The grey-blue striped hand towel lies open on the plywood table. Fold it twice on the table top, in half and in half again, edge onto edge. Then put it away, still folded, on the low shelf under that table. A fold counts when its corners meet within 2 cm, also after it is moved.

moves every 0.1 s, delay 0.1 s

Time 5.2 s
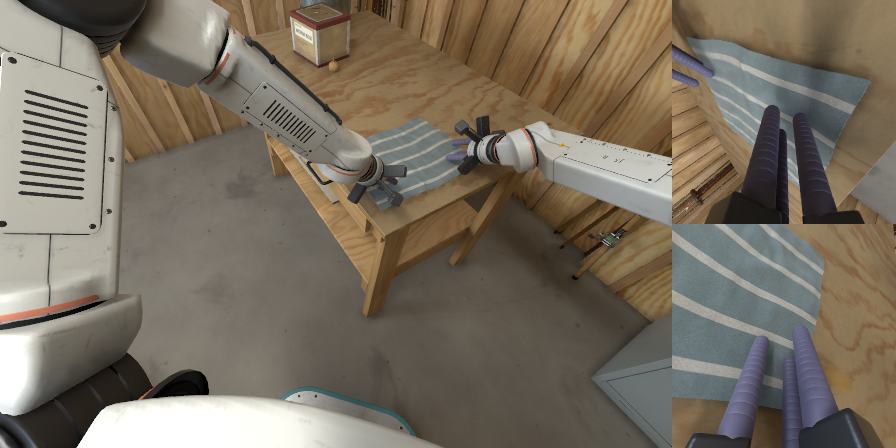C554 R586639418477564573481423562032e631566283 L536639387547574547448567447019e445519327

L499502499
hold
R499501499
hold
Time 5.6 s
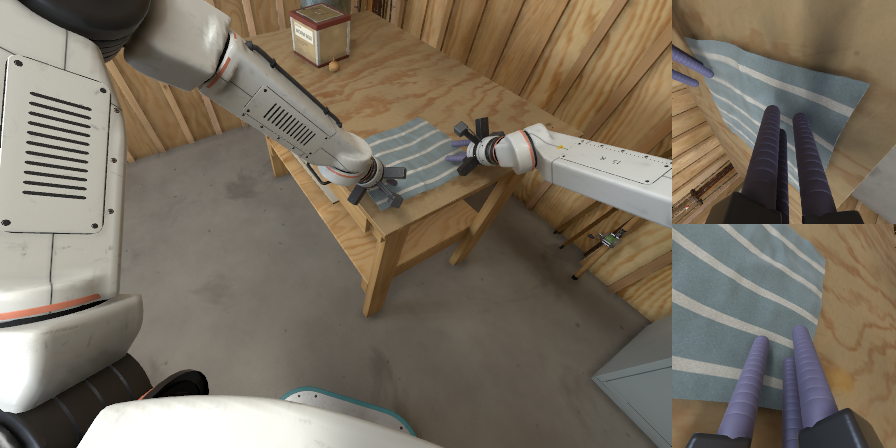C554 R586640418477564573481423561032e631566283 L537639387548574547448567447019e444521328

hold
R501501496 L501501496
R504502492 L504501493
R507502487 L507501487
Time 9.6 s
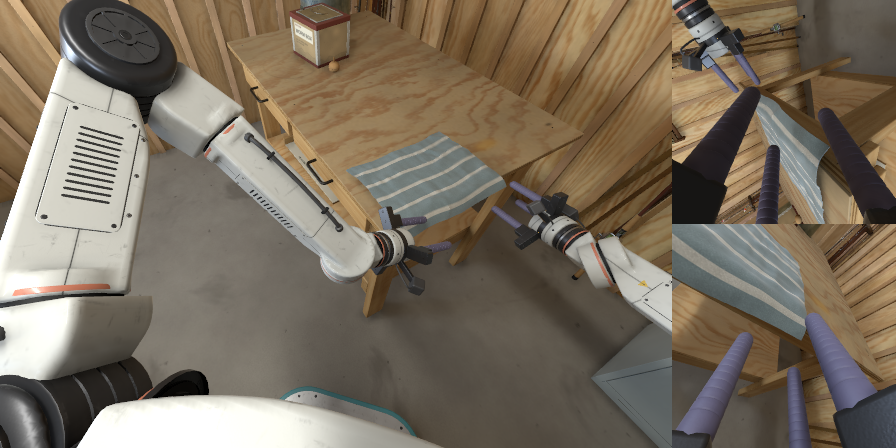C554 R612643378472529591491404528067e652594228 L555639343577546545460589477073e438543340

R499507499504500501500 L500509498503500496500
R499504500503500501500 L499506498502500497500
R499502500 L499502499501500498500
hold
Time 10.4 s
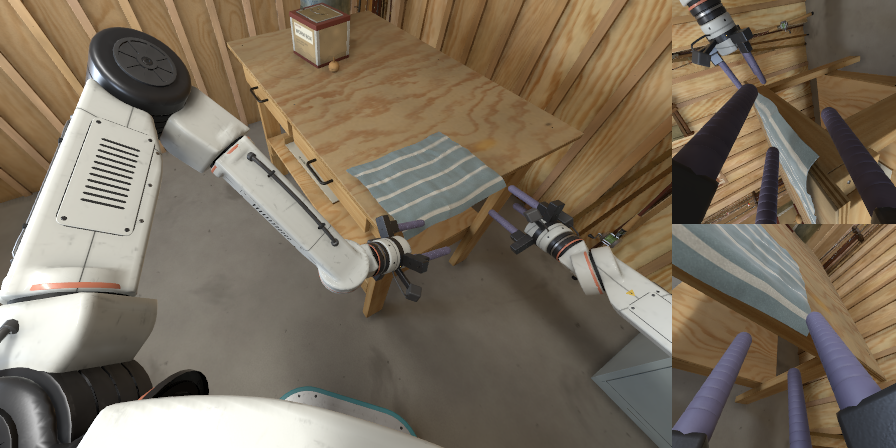C554 R612646378471524593493403523070e650603226 L556642343579541546465591480080e438551342

R498499502 L497499503
R498499506501500500500 L494499507
R497499512502500500500 L491499513
R496499517 L489500517
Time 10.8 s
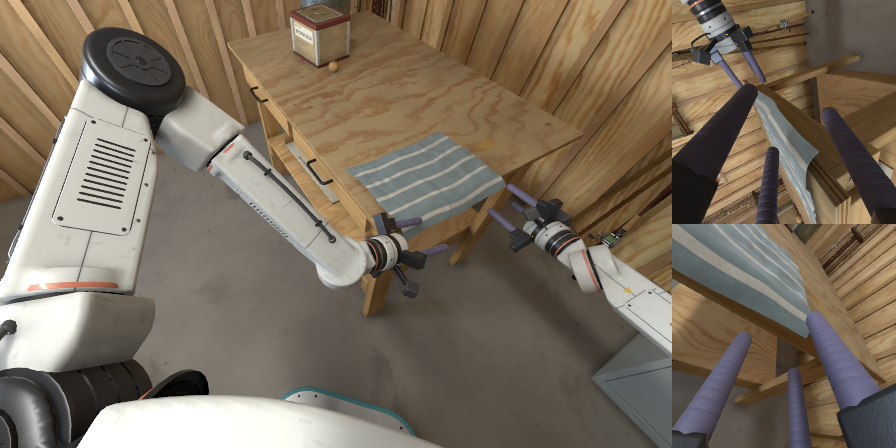C554 R612647380471523593493403522070e649603228 L554642345579541546465591480080e436551342

R496499518502500500500 L488500518
R495499518 L489499517500500500497
R494500515501501501500 L491498513
R494498512501501501487 L494498508500500500482
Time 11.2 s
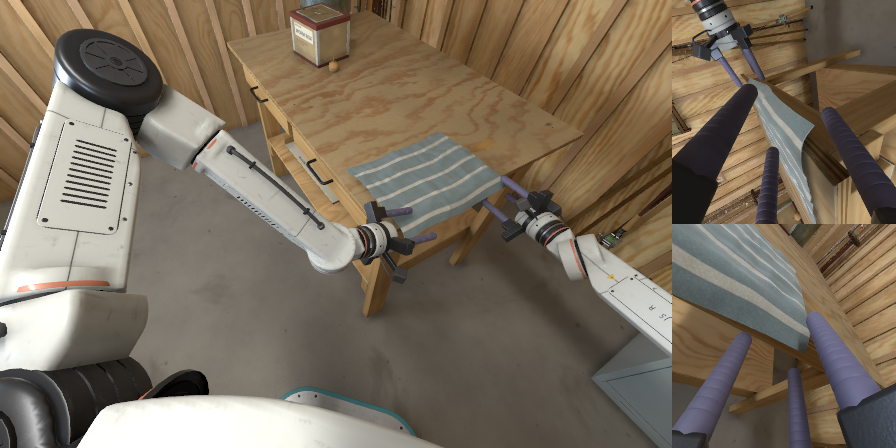C554 R610647388471521593493402520070e647607235 L550642353579541546465591480080e429551341

R495496508500500500500 L496499505
R496493504500500499469 L498499503500500500477
R497493501 L499498501
R497493499500500500478 L500497499500500500473
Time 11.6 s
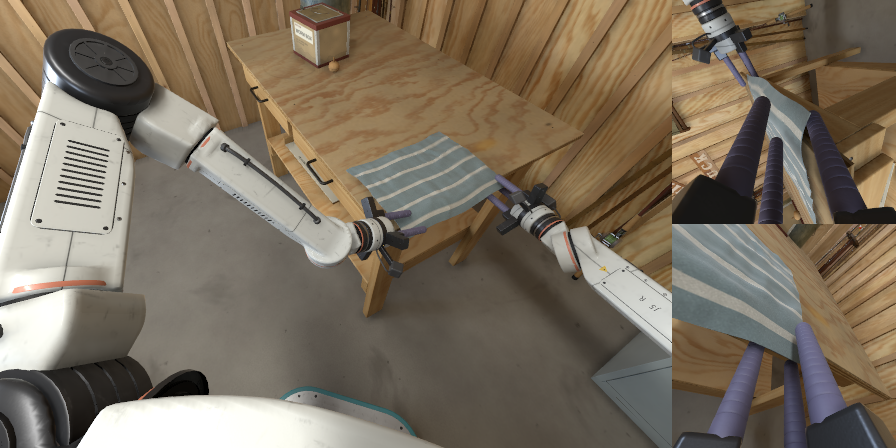C554 R608645392471521593494402520039e646608238 L549642355579541546465591480039e426551340

R498493499
R499494499500500500484 L500499499500500500484
R499495499
R499496499 L500498499
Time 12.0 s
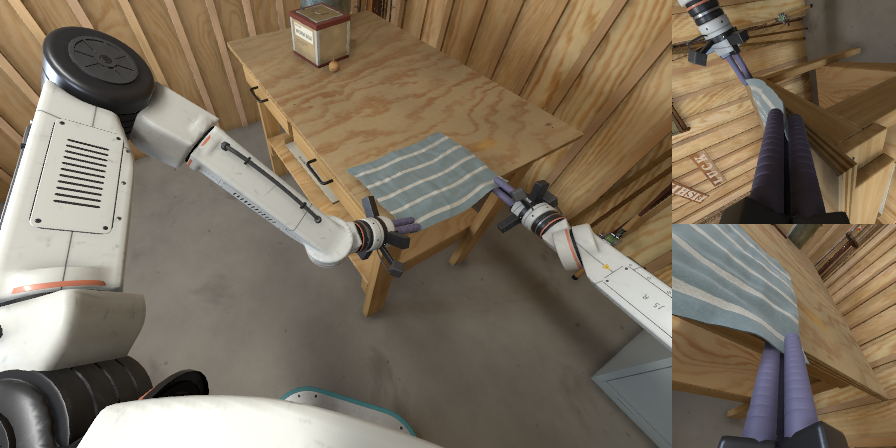C554 R608643392471521593494402520009e647607238 L549642355579541546464591480008e427551340

R499496499
R499496499 L499497499
R498493499 L499494499
R498488499 L499489500
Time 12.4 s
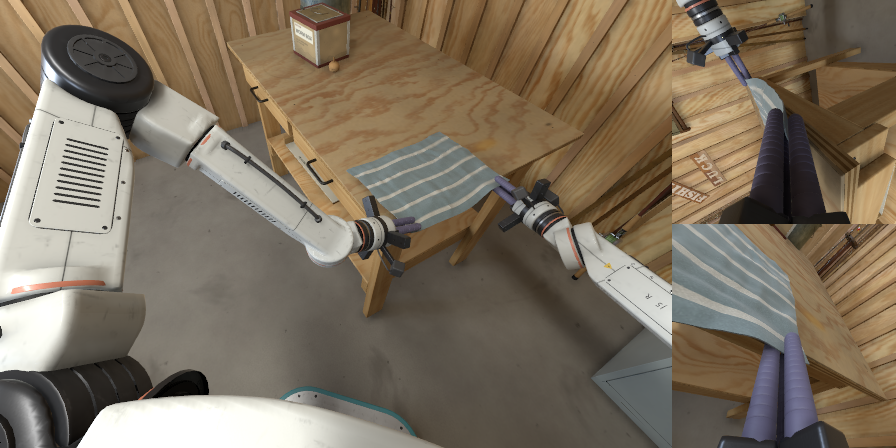C554 R608642391471521593494402520009e647606238 L549641355579541546464591479009e427550340

R499483499 L499483500
R499481499 L499480499
R499483499 L499483499
R499489499 L499489499
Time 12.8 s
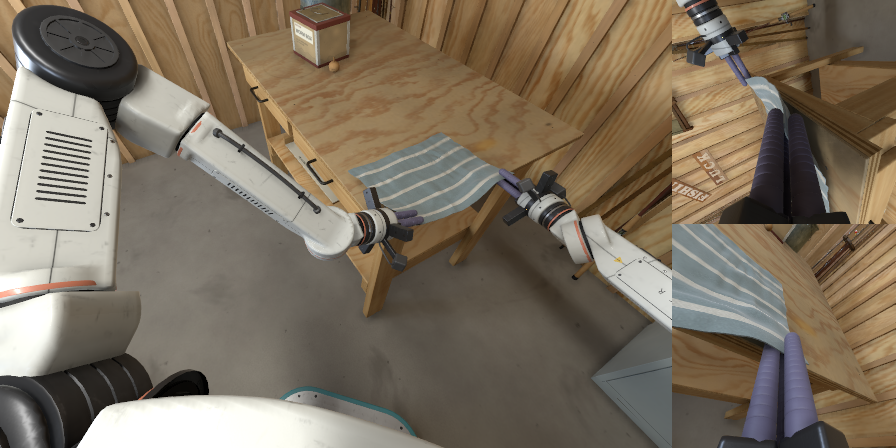C554 R608635392471521594494402520009e649602238 L549634355579541546464591480009e425545338

R498494500
L499498500
hold
hold
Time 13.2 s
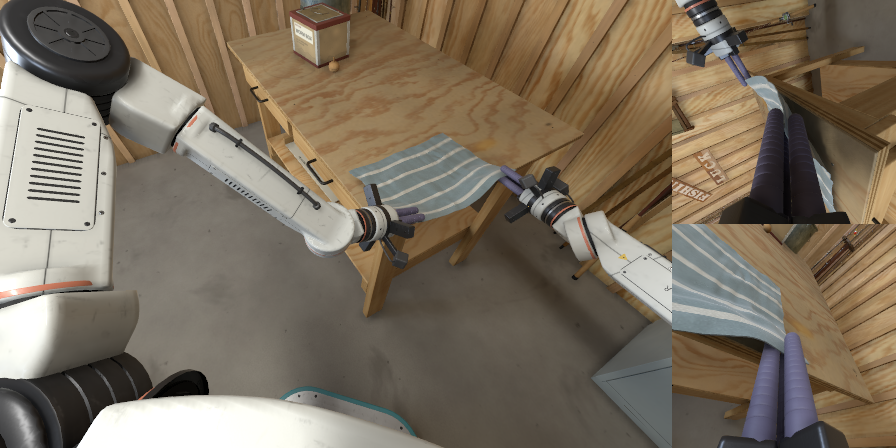C554 R608633392471521593494402520009e649599238 L549632355579541546464591479009e425543337

R498492500498500500500 L499493500
R498487501497500499500 L498487500
R498484501496500498500 L497484500
R497485500496500499500 L498485501
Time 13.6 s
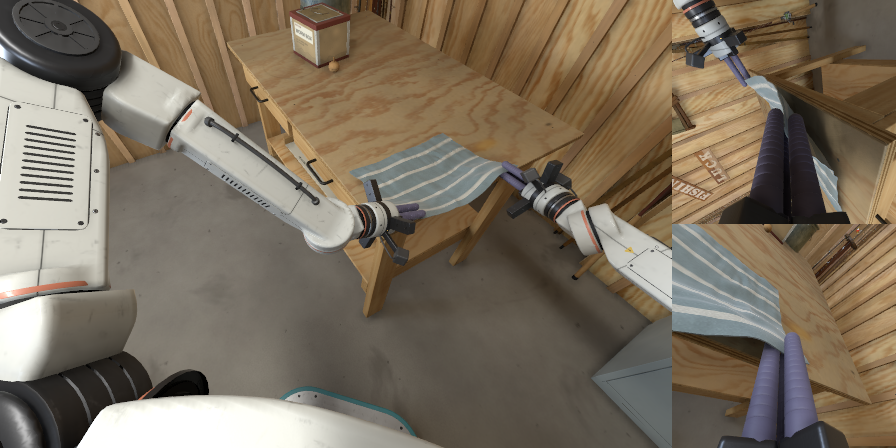C554 R608630392471524593493403523009e650595240 L549629355579541546465591479009e424541336

R498484501496500499500e502475509 L499485502
R498486501496500498500 L498485501
R497485501496500498500 L498485500
R497482501495500499500e500472509 L498483501
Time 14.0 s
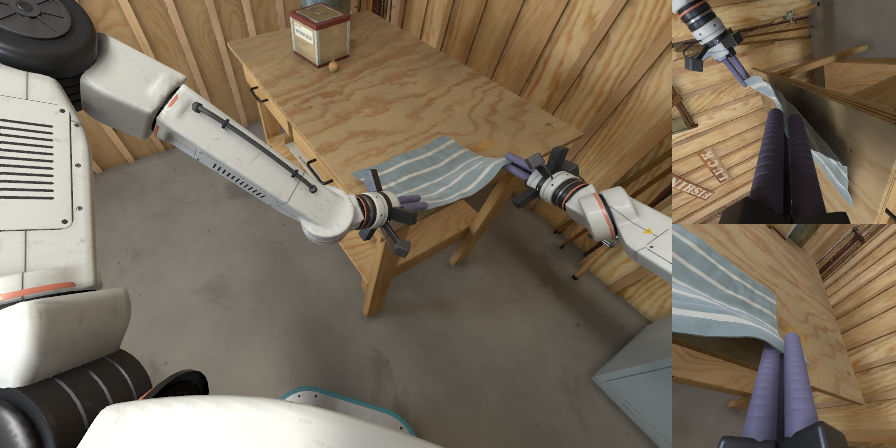C554 R607624393472530591491405528009e651584242 L549623356579541546464591479009e422536334

R497480502495500499500 L497481502
R497480502495500498500 L497479502499500501500
R496478502495500498500e498485507 L497477502
R496469503495500498500e497489508 L497470503499500502500
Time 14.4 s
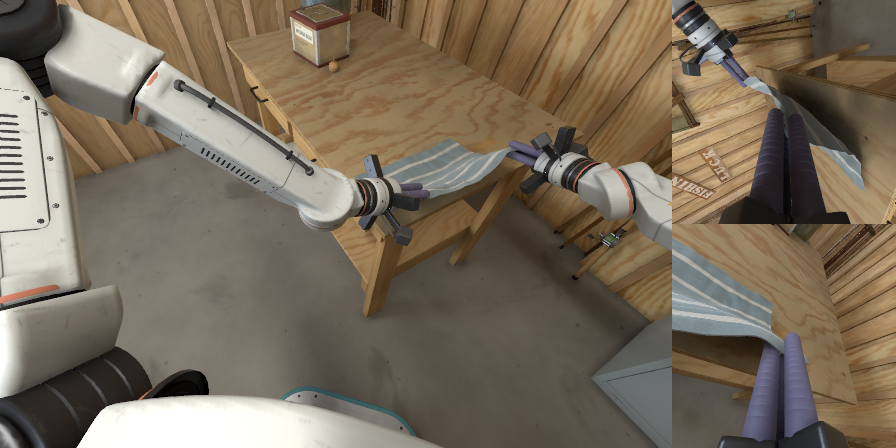C554 R607615394473537589489407535009e651572245 L548614357578542546464591479009e420529329

R495463504494500498500e496482510 L496463505498500504500
R494458505494500498500e495479512 L496460505497500505500
R495461504494500498500 L496461504497500505500
R497464503495500498500 L497464504498500505500
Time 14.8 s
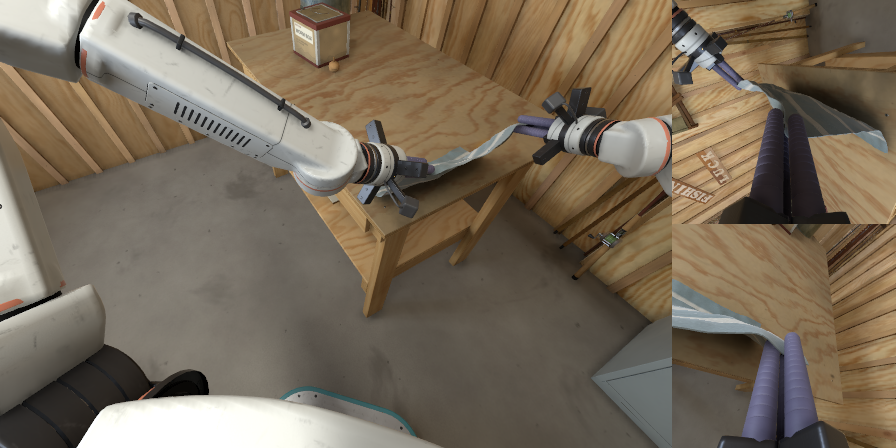C554 R605599396474545585487411543009e650565247 L547599359576548544459588476009e419513318

R498466502496500499500 L498467502498500504500
R499468500496500499500 L498469500498500504500
R498472499496500498500 L499472499498500503500
R498478499 L499479500499500502500
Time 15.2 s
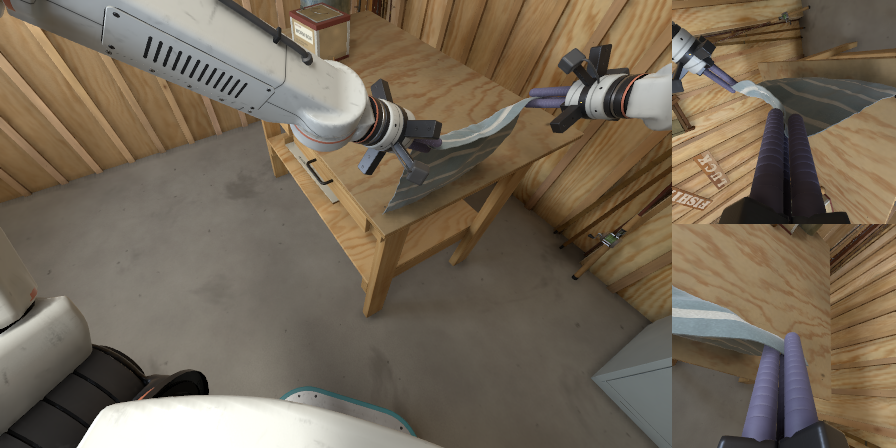C554 R605585397474551582485414549009e648558250 L546585360573554542453584473009e424498301

R499486500499500500500 L498487500499499502500
R499494500499500500500 L498493500
hold
hold
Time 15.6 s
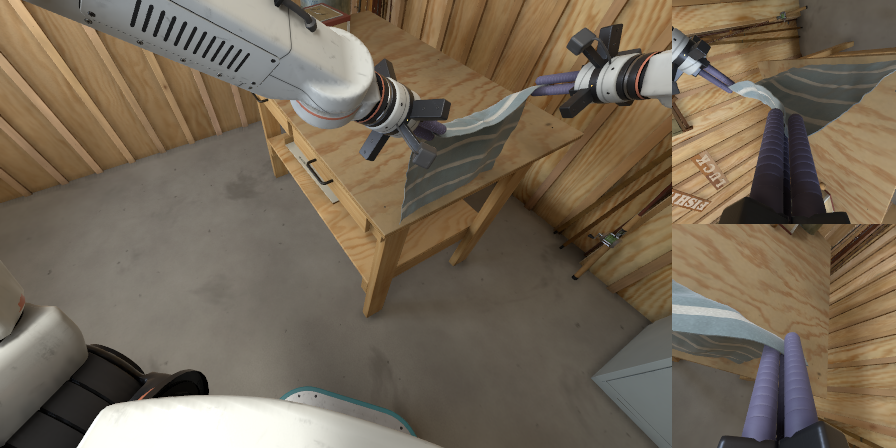C554 R605581397475553581484415551009e647555251 L546580360571556542452583472009e428492292

hold
R499498499
hold
hold
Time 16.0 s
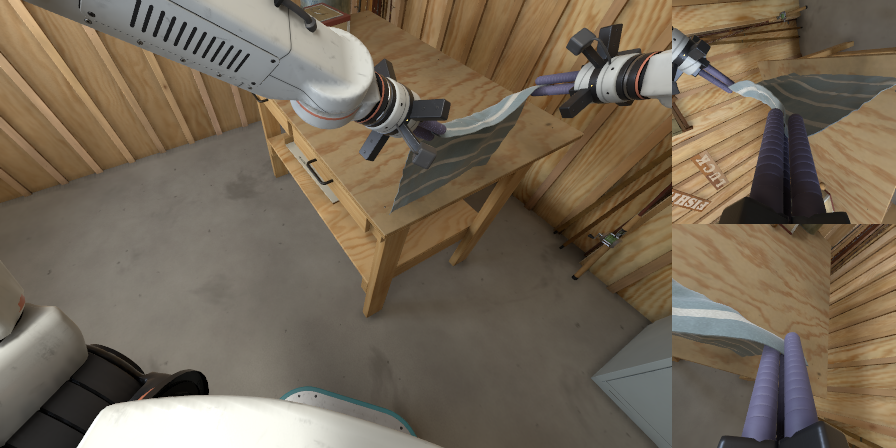C554 R605581397475553581484415551009e647555251 L546580360571556542452583472009e428492292

hold
hold
hold
L499499499
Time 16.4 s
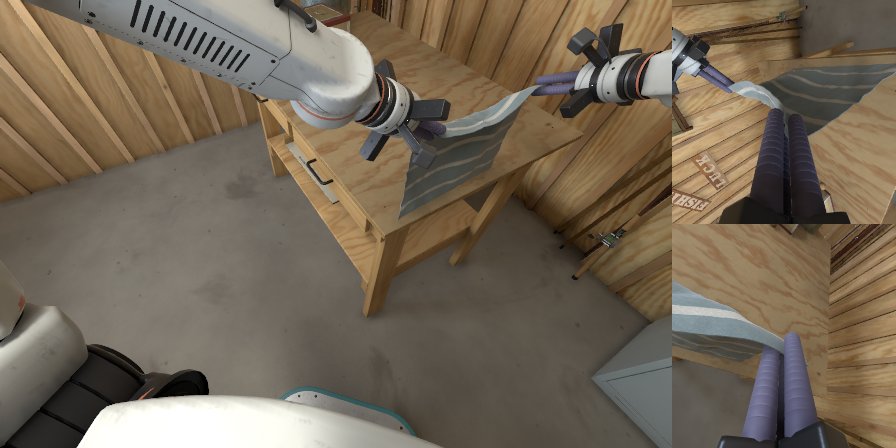C554 R605581397475553581484415551009e647555251 L546580360571556542452583472009e428492292

hold
hold
hold
hold
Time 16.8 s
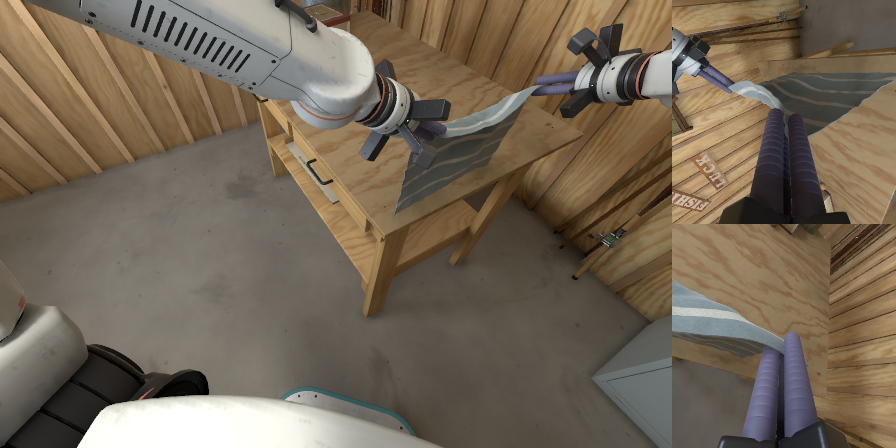C554 R605581397475553581484415551009e647555251 L546580360571556542452583472009e428492292

hold
hold
hold
hold
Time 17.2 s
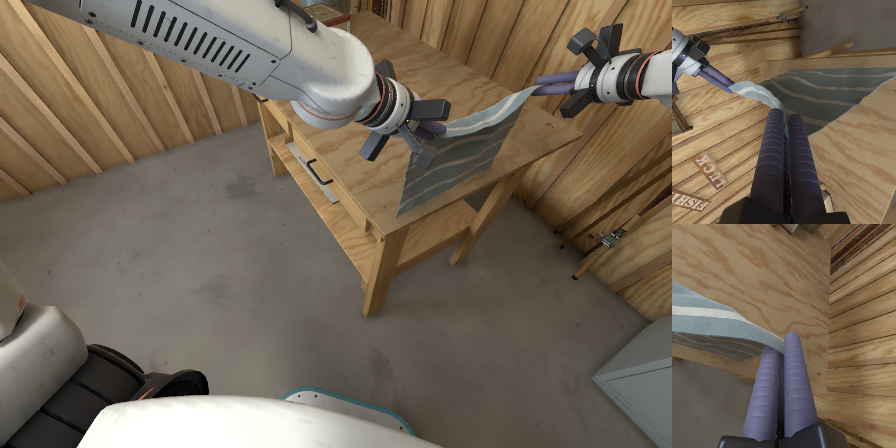C554 R605581397475553581484415551009e647555251 L546580360571556542452583472009e428492292

hold
hold
hold
hold
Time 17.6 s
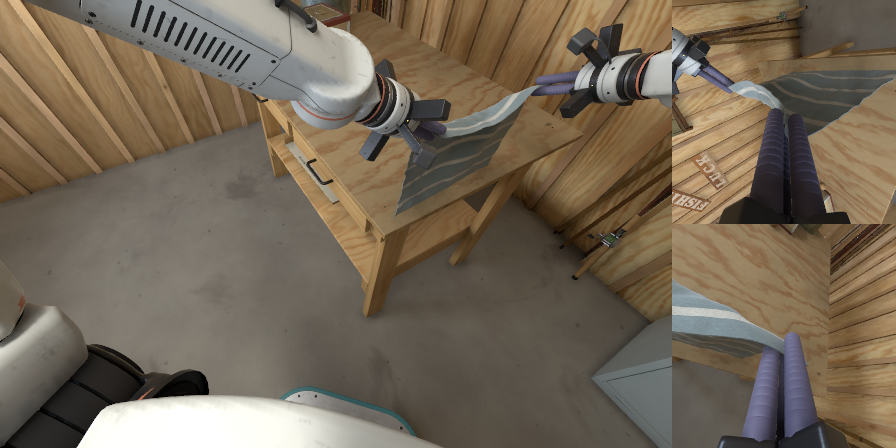C554 R605581397475553581484415551009e647555251 L546580360571556542452583472009e428492292

hold
hold
hold
hold
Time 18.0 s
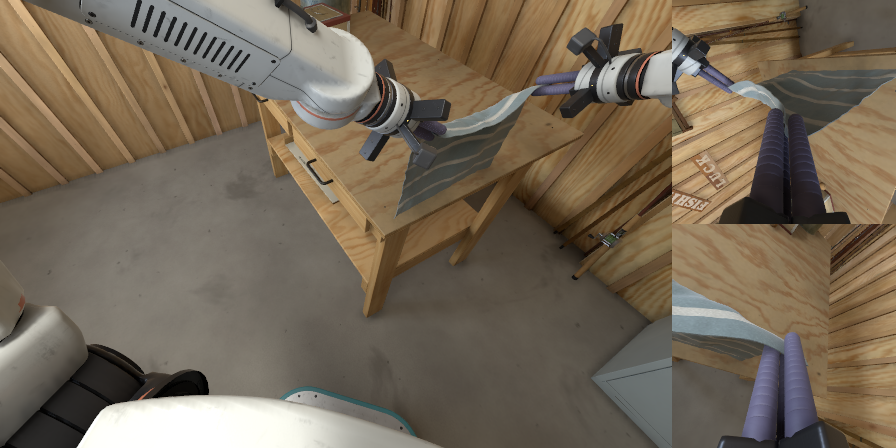C554 R605581397475553581484415551009e647555251 L546580360571556542452583472009e428492292

hold
hold
hold
hold
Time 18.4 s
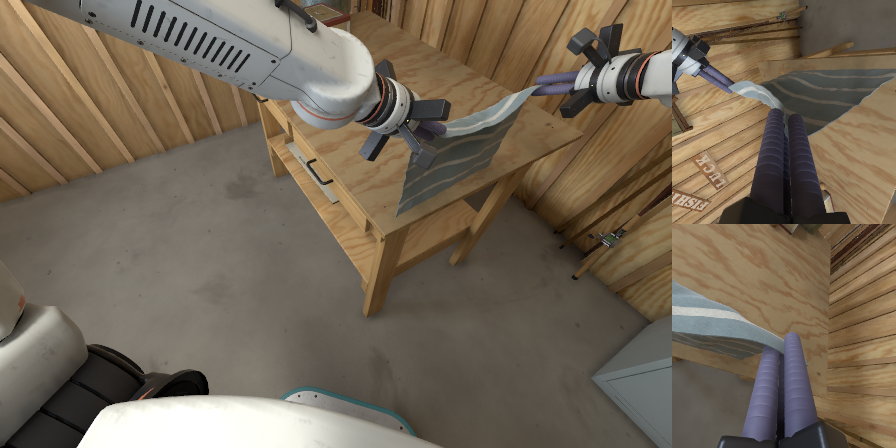C554 R605581397475553581484415551009e647555251 L546580360571556542452583472009e428492292

hold
hold
R498502501 L498503501
R496507503 L497508503
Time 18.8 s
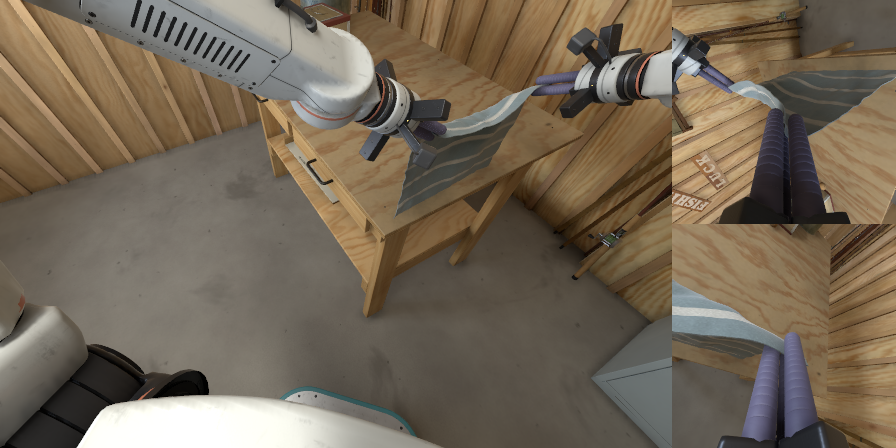C554 R605581397475553581484415551009e647555251 L546580360571556542452583472009e428492292

R494514506 L495513506
R493518509 L492518509
R490521512 L489522511
R487523513 L487524513
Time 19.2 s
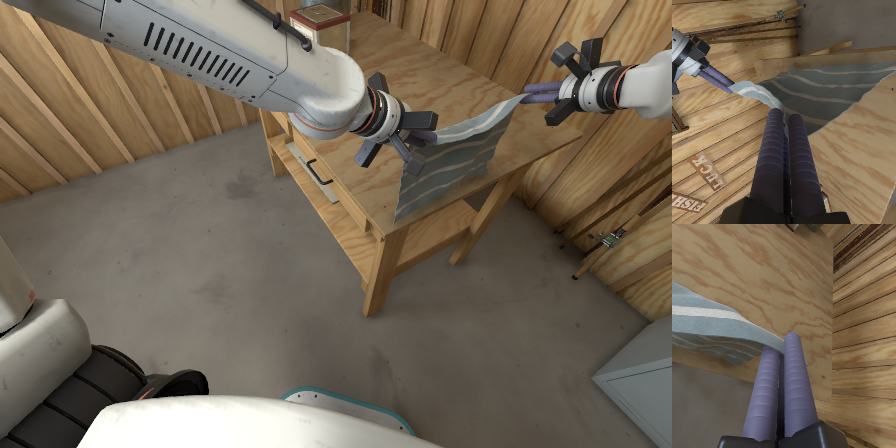C554 R603588401475553581484415551009e647556254 L544587364571556542452583472009e425496298

R485524515 L485524515
R483524516 L483524517
R482524516 L482525517
R483524516 L482525516
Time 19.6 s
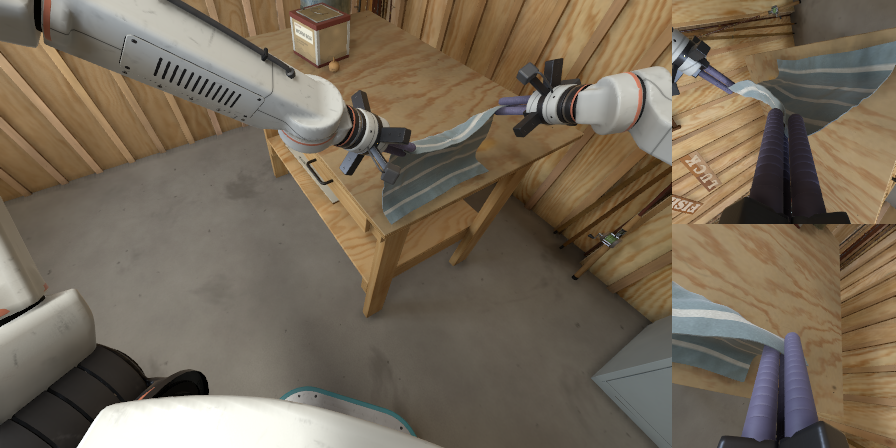C554 R596599408475553581484415551009e644558262 L538598371571556542452583472009e419505309

R484524517501500500500 L484524517
R485523519502500500500 L485523519501500499500
R485523520502500500500 L485523520501500498500
R486522520502501501500 L486523521501500498500
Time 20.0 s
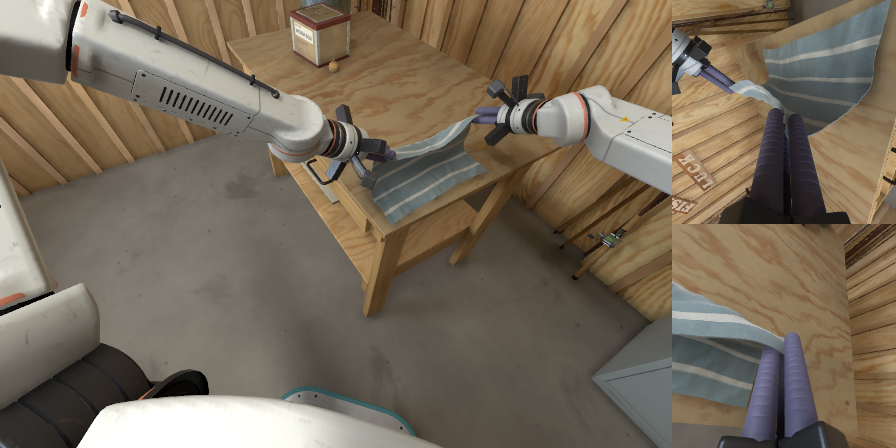C554 R589610416474552581484415550009e639562271 L531610379572555542452583472009e412517317

R486522520503501501500e486519522 L486522521501500498500
R487522520503500500500 L486522521502500498500
R488521520503500501500 L487521520502500498500
R489518518 L489519518501500498500
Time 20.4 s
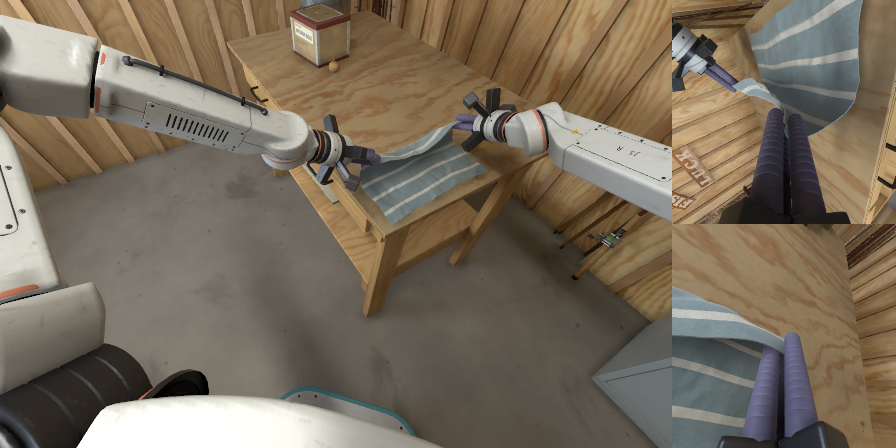C554 R583621426474549583485413547009e633568280 L525620389574552543455585474009e404532324

R493515510502500500500 L494515510501500497500
R498510501503500500500 L498511501
R506507489503500501500 L504507490502500498500
R511506480503500501500 L511504481502500497500
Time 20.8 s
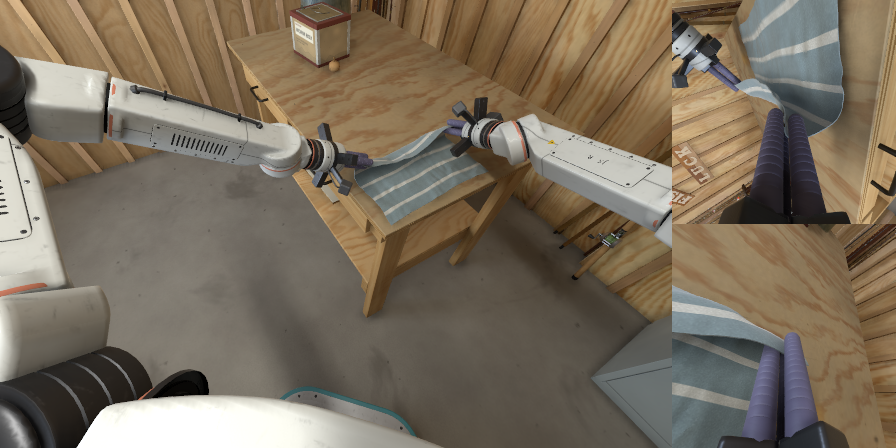C554 R581627429474546585486411544009e629574285 L523627392575549544458587475009e399544327

R513505477504500501500 L513504477502500497500
R511505478504500501500 L512504478502500497500
R508504484 L509504484
R504502489501500501500 L506502490501500498500
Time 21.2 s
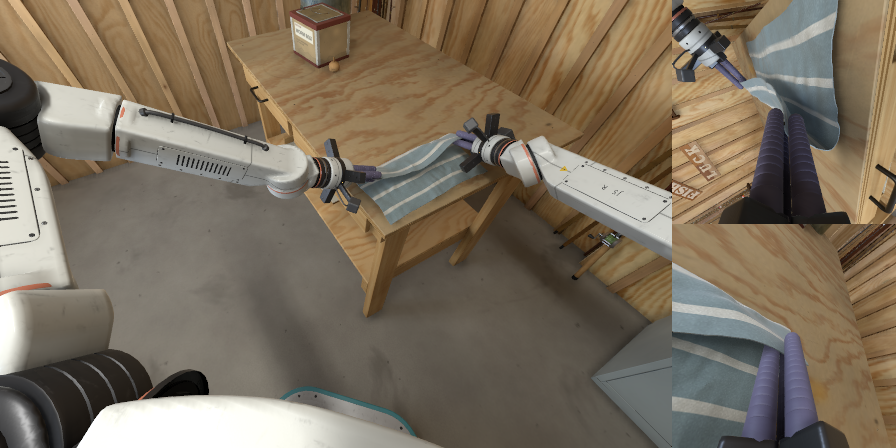C554 R587630421473542587487409540009e636580276 L528629384577545545461589477009e397551329

R501500494501500501500 L503501494
hold
hold
hold
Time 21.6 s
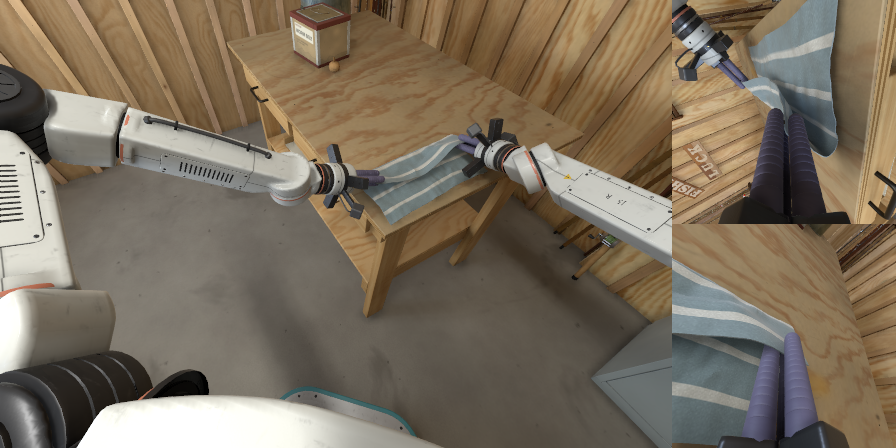C554 R588631419473541587488409539009e638582273 L529630382578544545462590478009e397554329

hold
hold
R500499499
hold
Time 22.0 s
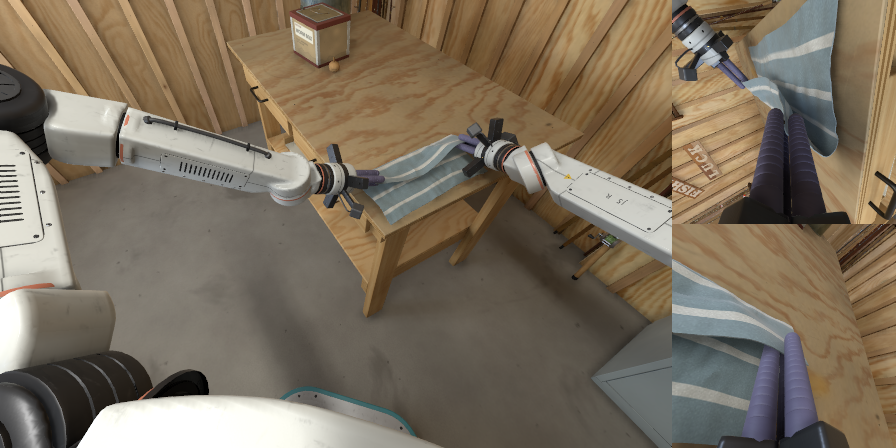C554 R588631419473541587488409539009e638582273 L529630382578544545462590478009e397554329

R500499499
hold
hold
R501500496 L501500495
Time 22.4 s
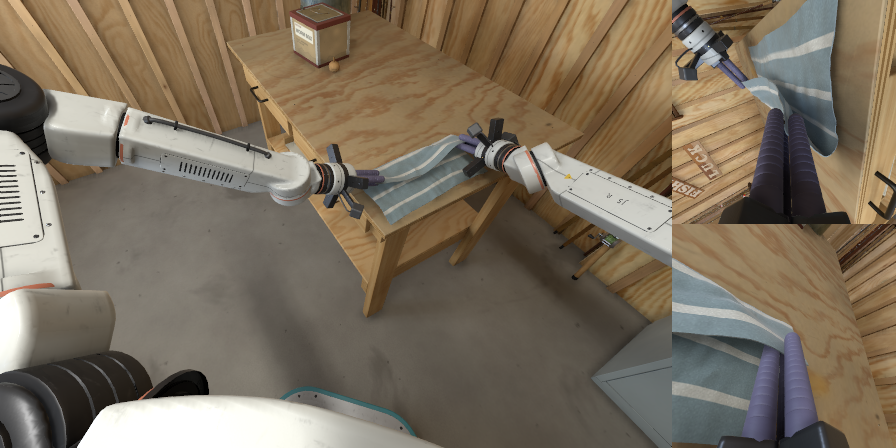C554 R588631419473541587488409539009e638582273 L529630382578544545462590478009e397554329

R504501493501500500500 L504501490
R508503488502500501500 L508503484501500499500
R510504484503500501500 L511504479
R511505482504500501500 L511505476501500498500
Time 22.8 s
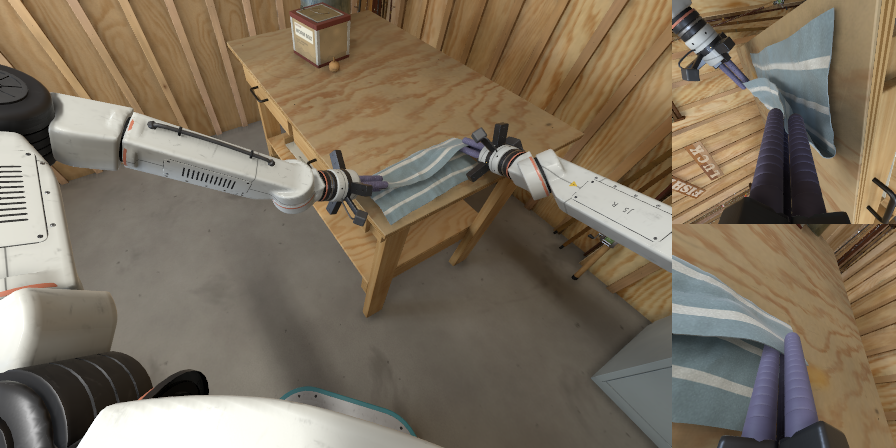C554 R591632415473539588489408537009e640584270 L532631377578543545463590479009e398555330

R511505482504500501500 L512505475
R510507484 L510507479501500498500
R508507486 L508507483501500498491
R506507488501500500500 L506507486501500498500
